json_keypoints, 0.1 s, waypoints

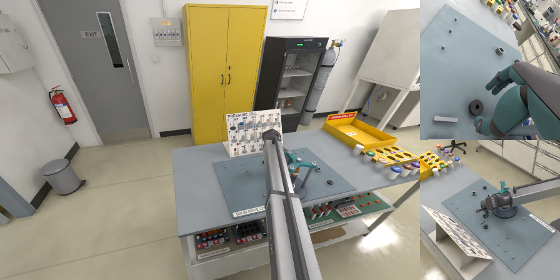R 829 -232 54, -1 0 -100, -11 -99 0, 52, tips 15 14 122, 23 81 123, 6 81 123, -9 31 78, -18 32 70. Base. Camera 43 175 757, 82 4 -57, 5 -100 0
{"arm": {"points": [829.4, -231.7, 174.3, 832.7, -196.1, 54.3, 824.8, -267.3, 54.3], "thumb": [15.2, 14.3, 122.1], "index": [23.4, 80.8, 122.9], "middle": [6.1, 81.0, 123.0], "ring": [-8.6, 31.3, 78.3], "little": [-18.3, 32.1, 70.2]}, "base": [0.0, 0.0, 0.000]}

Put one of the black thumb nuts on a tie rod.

{"arm": {"points": [829.3, -232.4, 166.8, 832.7, -196.5, 46.8, 824.9, -268.0, 46.7], "thumb": [15.2, 14.1, 122.1], "index": [23.3, 80.6, 122.9], "middle": [6.1, 80.9, 123.1], "ring": [-9.1, 31.5, 77.5], "little": [-17.5, 32.9, 71.0]}, "base": [-0.5, -0.4, 0.000]}
